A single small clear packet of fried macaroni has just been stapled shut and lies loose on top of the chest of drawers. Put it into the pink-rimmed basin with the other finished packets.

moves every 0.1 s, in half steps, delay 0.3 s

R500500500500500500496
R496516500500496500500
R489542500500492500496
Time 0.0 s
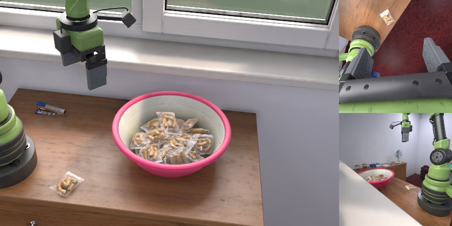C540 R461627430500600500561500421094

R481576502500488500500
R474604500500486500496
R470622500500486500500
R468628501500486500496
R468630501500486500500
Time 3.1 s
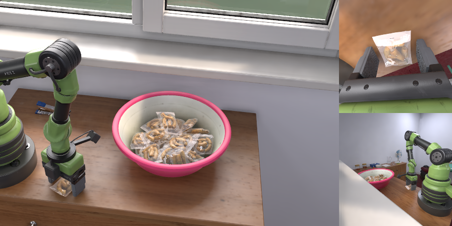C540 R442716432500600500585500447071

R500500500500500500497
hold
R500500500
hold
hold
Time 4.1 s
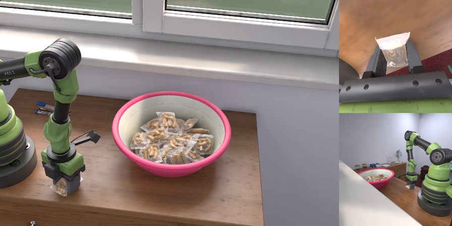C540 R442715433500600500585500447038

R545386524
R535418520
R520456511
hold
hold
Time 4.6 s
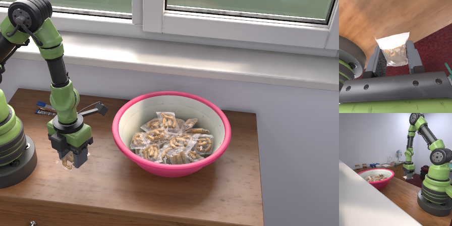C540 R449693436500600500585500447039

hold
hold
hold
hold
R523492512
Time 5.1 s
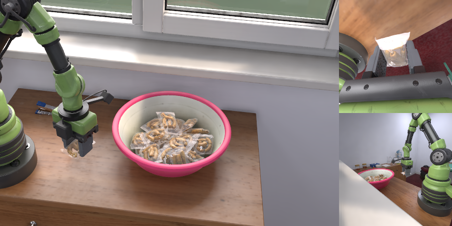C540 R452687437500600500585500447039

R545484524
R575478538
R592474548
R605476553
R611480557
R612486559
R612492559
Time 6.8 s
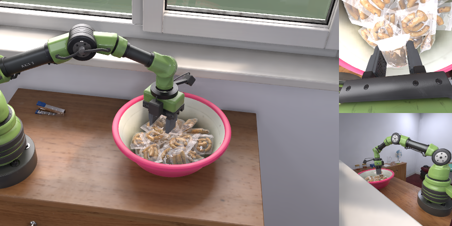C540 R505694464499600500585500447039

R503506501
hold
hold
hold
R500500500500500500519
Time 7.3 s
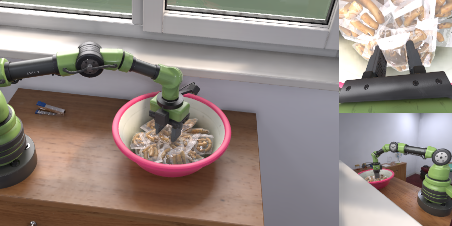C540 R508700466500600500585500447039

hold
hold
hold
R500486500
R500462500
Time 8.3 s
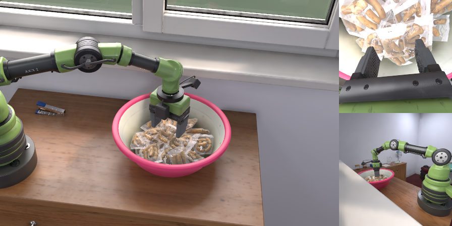C540 R507690466500600500585500447075

R477448497
hold
hold
hold
hold
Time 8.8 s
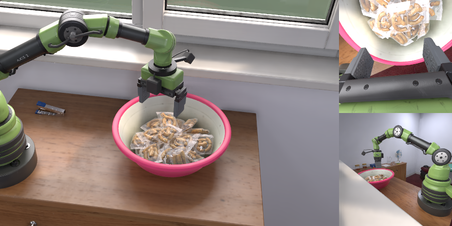C540 R502673465500600500585500447094

hold
hold
hold
hold
hold
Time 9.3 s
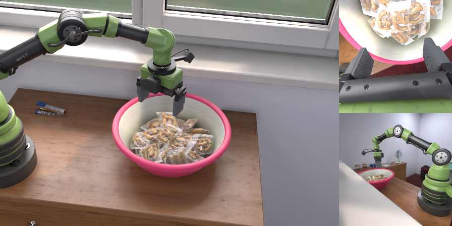C540 R501673465500600500585500447094

hold
hold
hold
hold
hold
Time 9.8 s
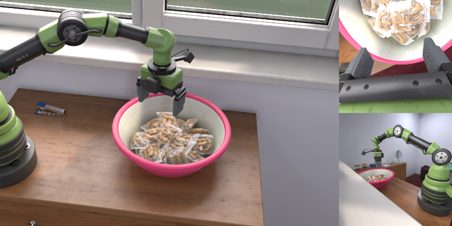C540 R501673465500600500585500447094

hold
hold
hold
hold
hold
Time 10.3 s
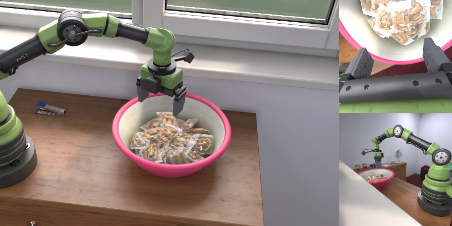C540 R501673465500600500585500447094

done
